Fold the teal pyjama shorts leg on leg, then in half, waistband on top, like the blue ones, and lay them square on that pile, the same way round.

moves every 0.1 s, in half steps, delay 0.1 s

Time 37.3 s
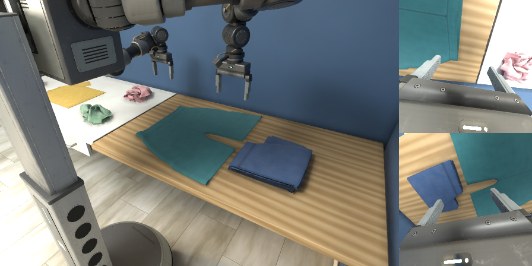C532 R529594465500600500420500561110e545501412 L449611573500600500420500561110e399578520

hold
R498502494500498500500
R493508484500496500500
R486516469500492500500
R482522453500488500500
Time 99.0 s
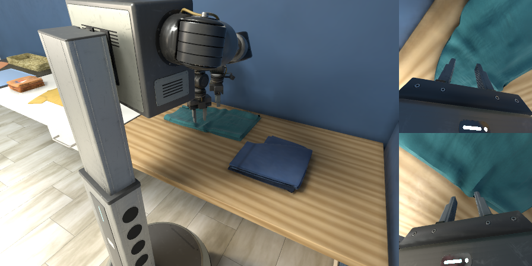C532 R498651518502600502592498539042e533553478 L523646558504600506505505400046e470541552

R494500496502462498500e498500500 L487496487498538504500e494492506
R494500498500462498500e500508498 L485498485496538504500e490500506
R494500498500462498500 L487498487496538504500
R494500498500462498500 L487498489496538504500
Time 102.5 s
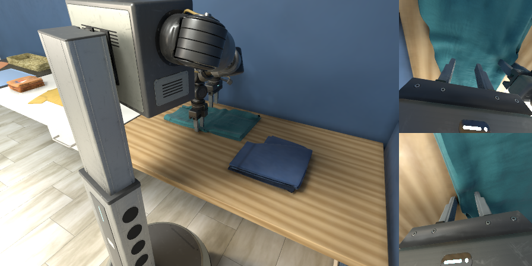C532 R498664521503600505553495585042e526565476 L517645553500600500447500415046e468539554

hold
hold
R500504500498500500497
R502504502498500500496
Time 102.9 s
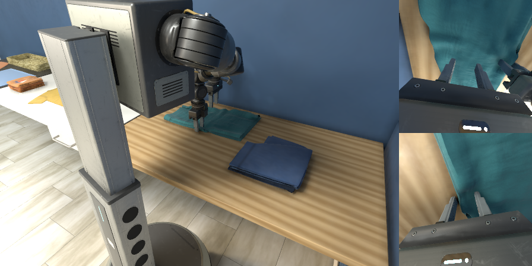C532 R498664521503600505553494585042e527565476 L517646553500600500447500415046e468539554

hold
R502504500500500502497
R502504502
R502504502500500500497
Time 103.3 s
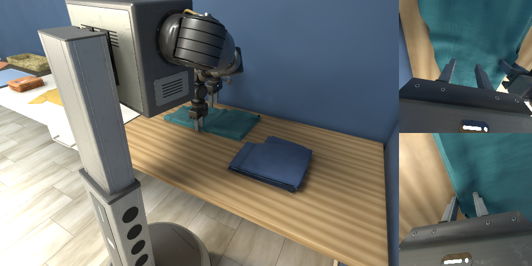C532 R498664522503600505553494584035e526565476 L517646553500600500447500415046e468539554

R502504502498500500500
R502504500498500500497
R502504502
R502504502500500500497
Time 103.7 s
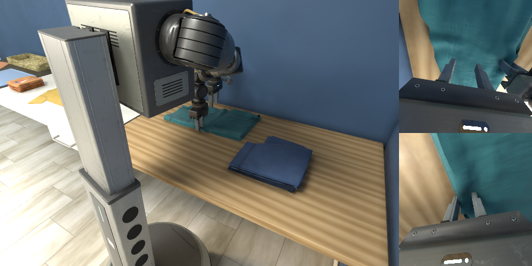C532 R498664522503600505553494585030e526565476 L517646553500600500447500415046e468539554

hold
R504504502500500500497
hold
R504504504498500500497
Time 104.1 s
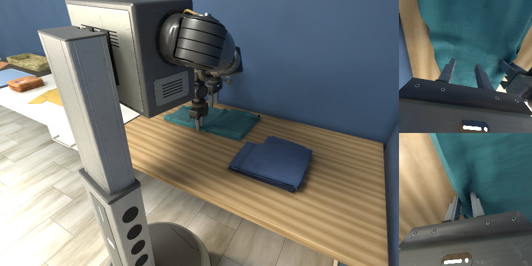C532 R498664523503600505553494585025e526565476 L517645553500600500447500415046e468539554

hold
R504504502500500500497
R504504502
R504504502500500500497
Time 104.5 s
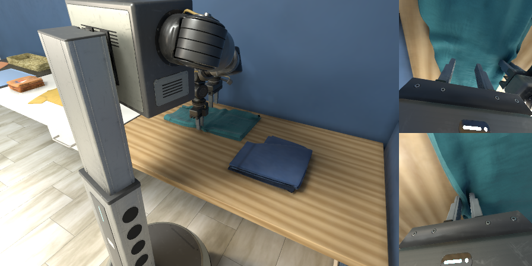C532 R499664523503600505553494585020e525565476 L517645553500600500447500415046e468539554

R504504504
R504504502500500500497
R504504502
R504504502500500500497
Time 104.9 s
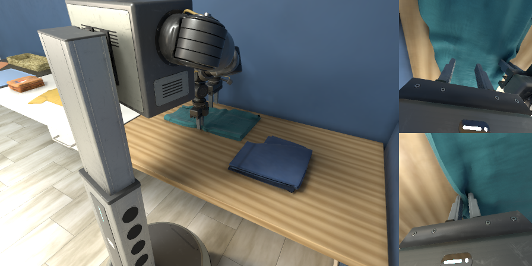C532 R499664524503600505553494585015e525565476 L517645553500600500447500415046e468539554

hold
R504504502
R504504502
hold
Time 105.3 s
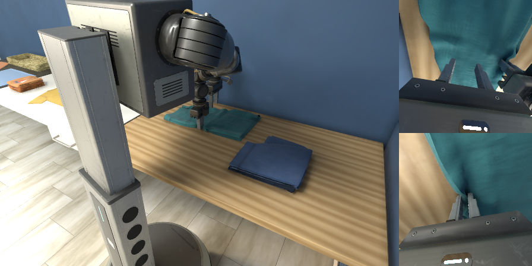C532 R499664524503600505553494585013e525564476 L517645553500600500447500415046e468539554

hold
hold
R502504500498500500495
hold
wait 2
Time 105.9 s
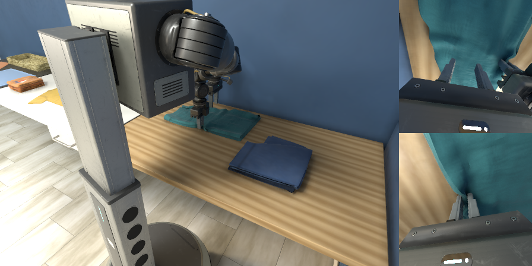C532 R499664525503600504553495585011e524564477 L517645553500600500447500415046e468539554

hold
R502504498500500500496
R502504498500500500504
hold
hold
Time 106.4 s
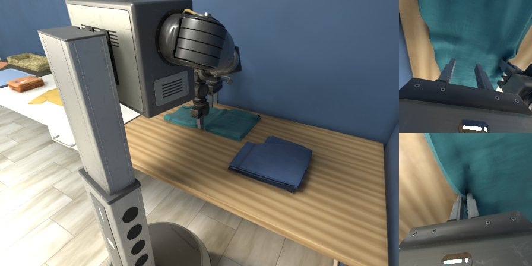C532 R499664525503600504553495585011e525564476 L517646553500600500447500415046e468539554

R502500498
R500498494
R495496488
R491496480
R487498475
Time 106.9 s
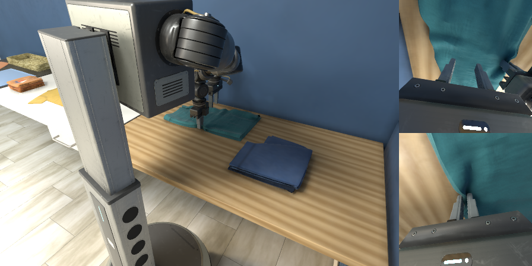C532 R499663523503600504553495585010e526564476 L517646553500600500447500415046e468539554

R483500471
R481500471
R479500471
R480500469
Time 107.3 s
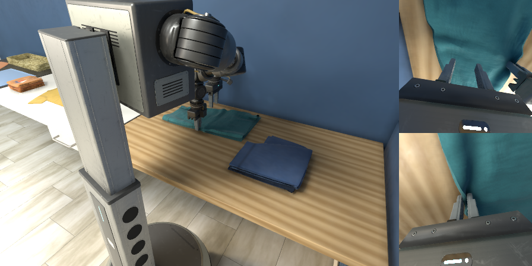C532 R496663518503600504553495585010e528565475 L517646553500600500447500415046e468539554

R480500469
R480500469
R480500469
R480500469
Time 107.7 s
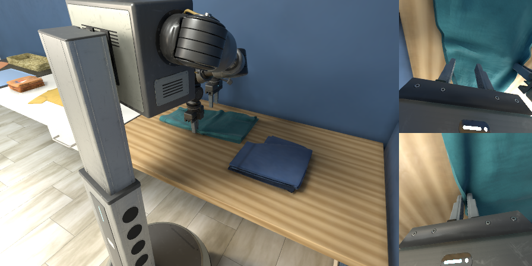C532 R492663512503600504553495585010e530566474 L517646553500600500447500415046e468539554

R483500471
R483500473
R485500475
R489500481
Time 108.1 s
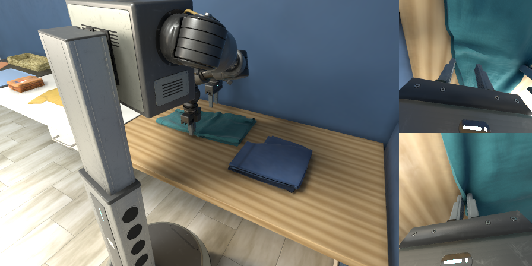C532 R488663507503600504553495585010e531567473 L517646553500600500447500415046e468539554

R491500486
R496500492
hold
hold
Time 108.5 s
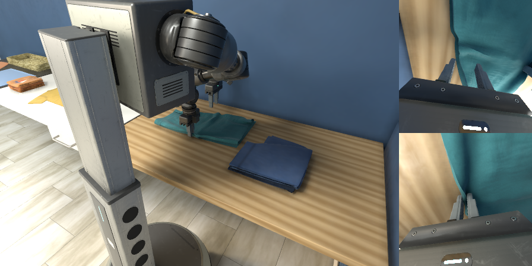C532 R487663505503600504553495585010e531568473 L517646553500600500447500415046e468539554

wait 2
L500508504498500500504
L500516508498500502500
L503528516496500502500
L503536518494502504500e507544484
L501542520494500504500e511556481
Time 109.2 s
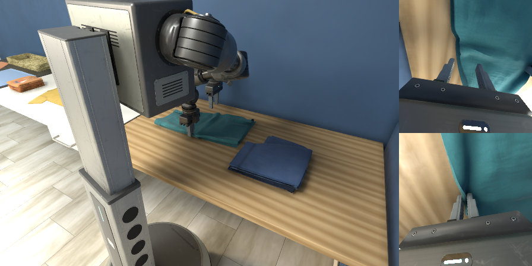C532 R487663505503600504553495585010e531568473 L518648554499600499447498415050e469541553

L501544516492500504500
L500546510
L500546504498500502500
L500538498e511544475
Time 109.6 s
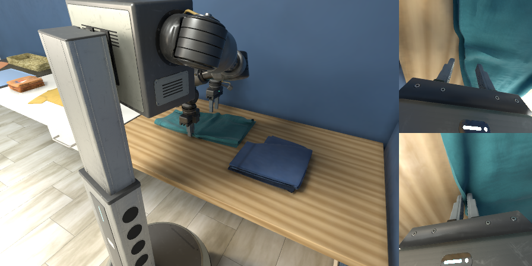C532 R487663505503600504553495585010e531568473 L518657558496600494447493416050e471551549

L500528500500500500500
L500516500
hold
hold
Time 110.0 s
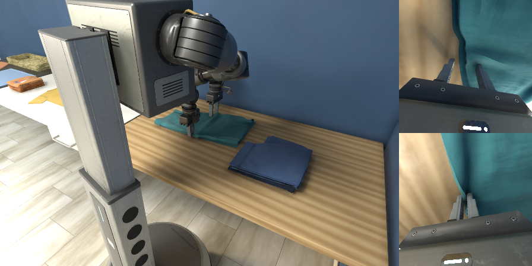C532 R487663505503600504553495585010e531568473 L518663558496600493447492416050e472558545

hold
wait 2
L500504500
L500508500
L500512500
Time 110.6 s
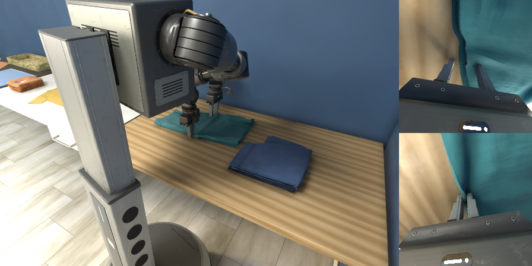C532 R487663505503600504553495585010e531568473 L518663558496600494447492416050e472558545

L500512500
hold
hold
hold
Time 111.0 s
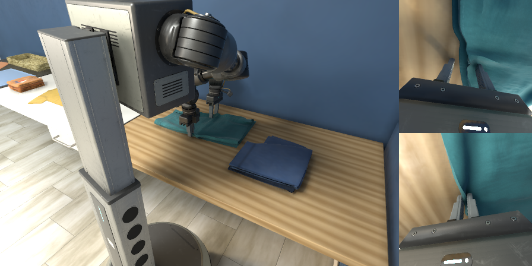C532 R487663504503600504553495585010e531568473 L518665558496600494447493416050e473560543

L498506498500500500497
L498506496500500500496
hold
L498506496498500500497
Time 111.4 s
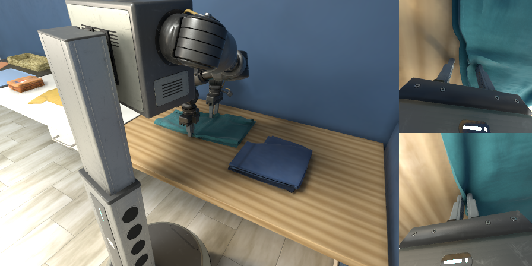C532 R487663504503600504553495585010e531568473 L518665558496600494447493416046e473559544

L498506496
L498506496500500500497
hold
L498506496500500500497
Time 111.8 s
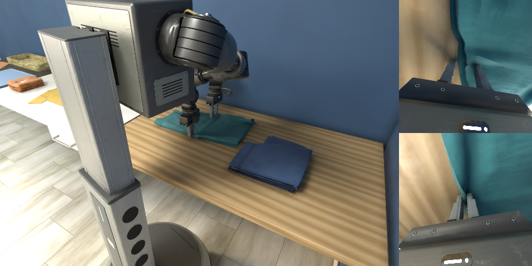C532 R487663504503600504553495585010e531568473 L518665557496600493447492416041e473559544

hold
L498506498500500500497
L498506496
L498506498500500500497
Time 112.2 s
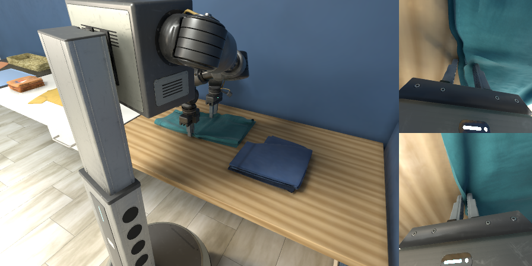C532 R487663504503600504553495585010e531568473 L517665557496600493447492416035e472559544

L498506496
L498506498502500500497
L498504496
L498506498502500500497
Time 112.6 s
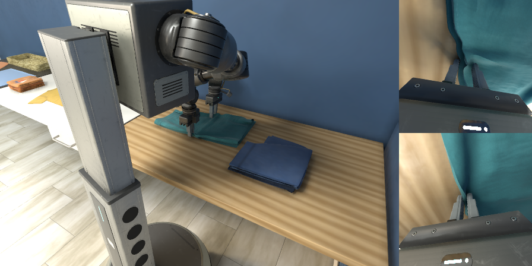C532 R487663504503600504553495585010e531568473 L517664556495600493447492416030e472559545

L498506498
L498506498500500498497
L498506496
L498506498500500500497
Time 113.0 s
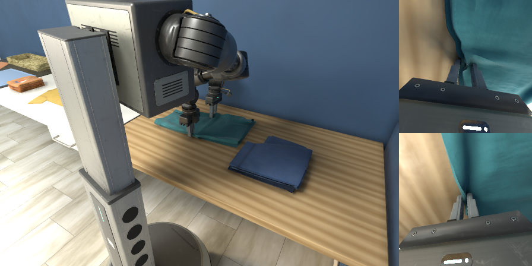C532 R487663504503600504553495585010e531568473 L517664556496600493447492416025e472559545

L498506498
L498506498500500500497
L498506496
L498506498502500500497
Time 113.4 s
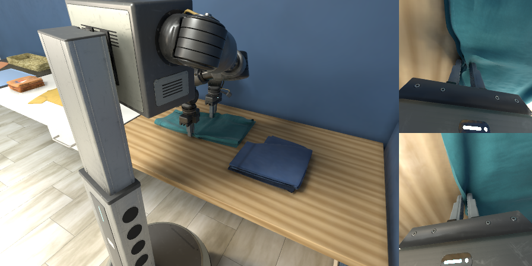C532 R487663504503600504553495585010e531568473 L516664555496600493447492416020e471558546

L498506496
L498506498500500500497
L498506496
L498506498500500500497
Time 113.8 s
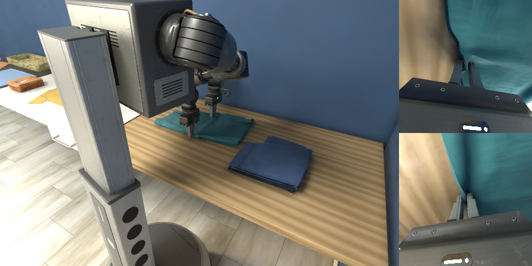C532 R487663504503600504553495585010e531568473 L516664555495600493447492416016e471558546

L498506496
L498506498500500500497
L498506498
hold
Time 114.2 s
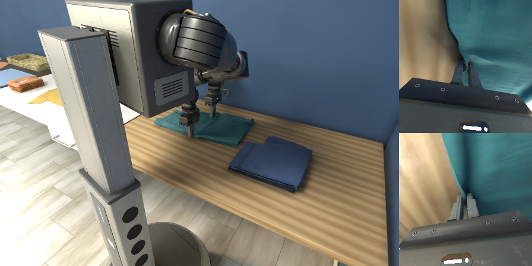C532 R487663504503600504553495585010e531568473 L516664554495600493447492416012e471558547

hold
L498506498500500500496
hold
L498508500500500500497
hold
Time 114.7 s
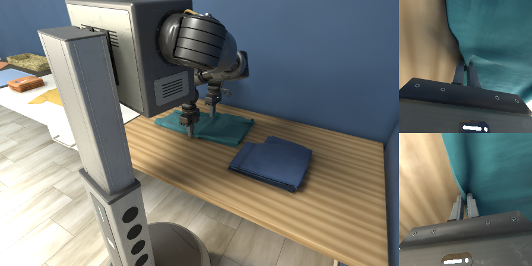C532 R487663504503600504553495585010e531568473 L516664554496600493447492416008e471558547

L498508500500500500497
hold
hold
R498498498 L498504500502500498500
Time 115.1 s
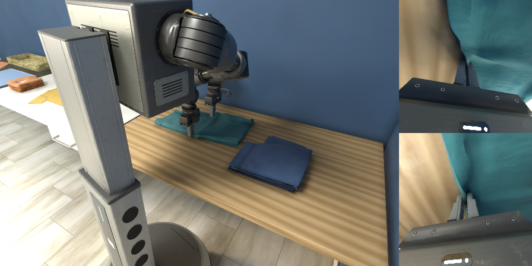C532 R487663505503600505553495585011e531568473 L516664554495600493447492416004e471558547

R498494498 L498500498
R498486500 L500492498502500498504
R498480500498500502500 L500484500
R498476498 L502478500504500498500
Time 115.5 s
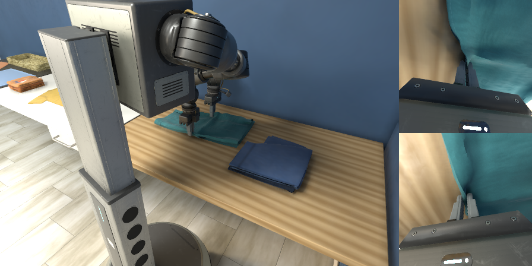C532 R487662505503600504553495584010e532567473 L516663554496600494447493416004e469557548

R500472498496500502500 L502472500
R498472498 L502468498504500498500
R498472498 L500468500504500498500
R498472500498500502500 L500468500504500498500
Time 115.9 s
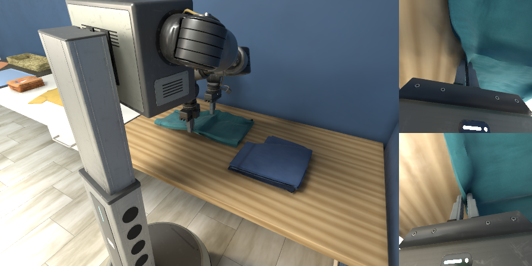C532 R487657505502600503553497584010e533564474 L516658553497600496447495416004e468553551

R498470500e504474508 L502468500504500498500
R498472498496500502500e502470510 L502468498504500498500
R498472498e501466512 L502468500504500498500
R498476498 L500470500504500498500
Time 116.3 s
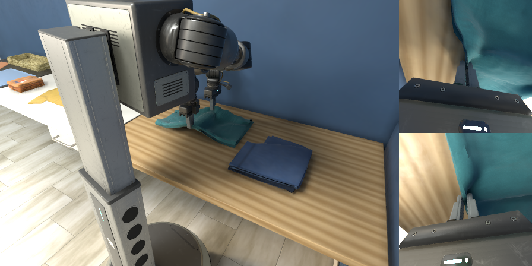C532 R487651505501600502553498584010e534560475 L516652553499600498446498416004e466548554

R500476500498500500500 L500474500
R500482500 L502480500502500498500
R500488500498500502500 L502486500
R500494500
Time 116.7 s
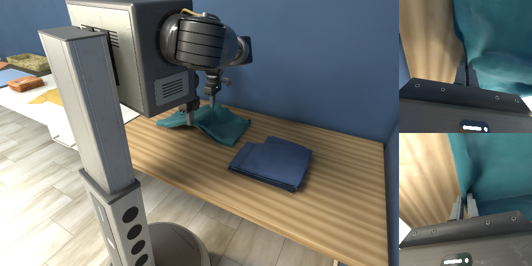C532 R487647505501600501554499584010e534556476 L516647553500600500446500416004e465545556

L500496500
R498498498 L500498500
hold
hold
R500490500 L500490500
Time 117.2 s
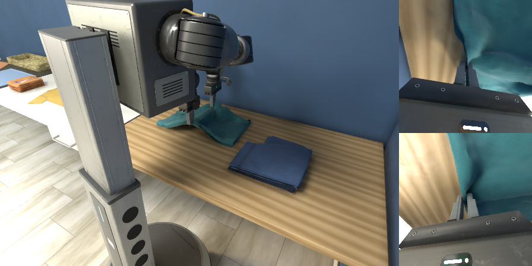C532 R487647505500600500554500584010e535555476 L516647553500600500446500416004e465544556

R500480500e502472506 L502478500
R498464500e499454512 L502462500
R498452498 L502452500
R498440498e504442510 L500440500
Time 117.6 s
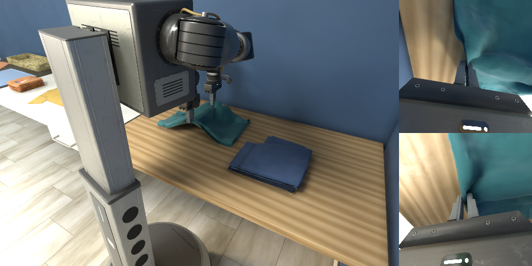C532 R487643505500600501554500584010e535551477 L516643553500600500446500416004e464541557

R500432498e501430512 L502432500
R498428498e502426508 L502426500
R498426498e500424508 L502426500
R498428498 L502426500502500502500
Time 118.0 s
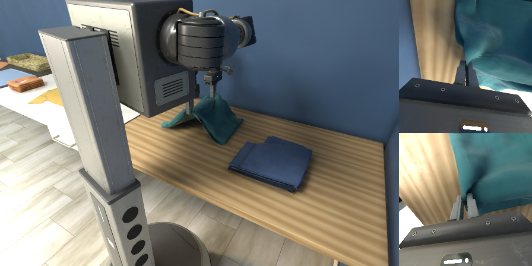C532 R486631505500600501554499584011e536538479 L516631553500600500446500416004e463533559

R500428498500500502500e508426498 L502426500
R500428498e510426494 L502426500502500502500
R500426500500500504500e502416492 L500426500
R498428498 L500426498502500502500e500442492
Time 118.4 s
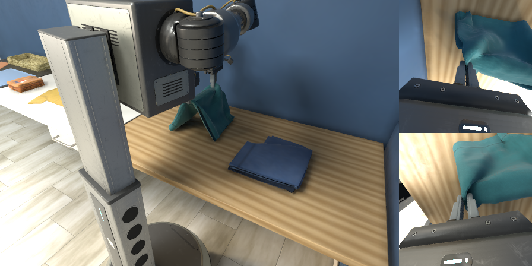C532 R487617505499600501554499584011e536524479 L517617553499600500446500416004e462523559

R498426498500498504500 L498424500502498504500e499430488
R494434492502494504500 L488432501502494504500e496436490
R493440488502488504500 L476438501502490504500
R487456485500484504500 L462454502502484504500e470454507
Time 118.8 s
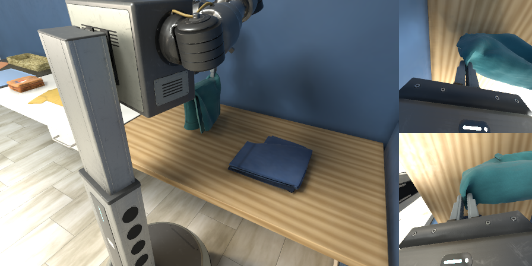C532 R486603505497600502553500585011e538512476 L516603553497600501448500415004e461512558

R481468483500480504500 L450468500502480504500e465460512
R479480481500478504500 L440478501502476504500e459470516
R481482481502476504500 L436482501502476504500e455478520
R483486479500476504500 L438484499502476504500e457474516
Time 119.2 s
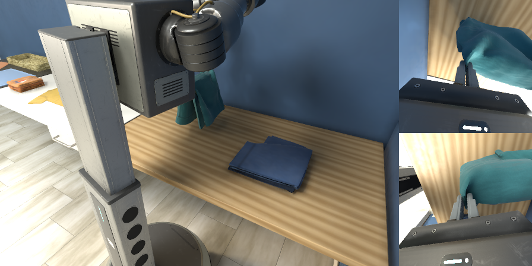C532 R483596502494600503542500591011e539507475 L507597553495600502458500409004e455504560

R483484481500476504500 L440484499502476504500e459468512
R483484481500478504500 L440484497502476504500e460472510
R483484483500478504500 L440484497502476504500
R481484483500478504500 L438484495500476504500
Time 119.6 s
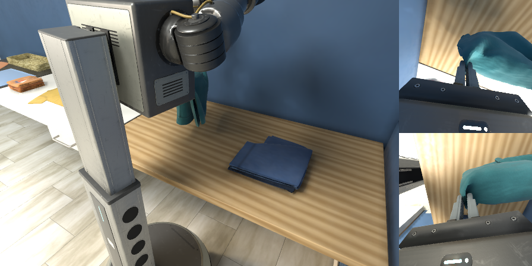C532 R480593498492600503527500596010e539505474 L496594553492600502473500404004e446499563

R481482485500476504500 L436482495500476504500
R483482485500476504500 L436482493500476506500
R485484487500478504500 L438484493500478506500e458476506
R485486487500480504500 L444484493500478506500e464468500
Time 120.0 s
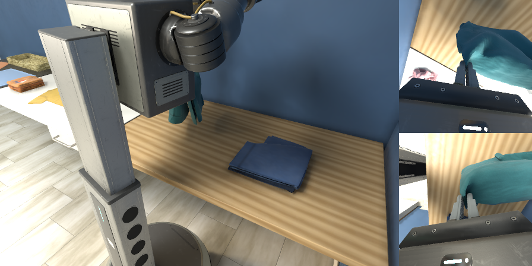C532 R477590495489599502512500599010e539503473 L484591552489599501488500401004e437497566

R487486489498482504500 L452486492500480504500e464472500
R490490490498486502500 L462490494502484504500
R494492494500490502500 L472492495500490502500
L484496499500494502500
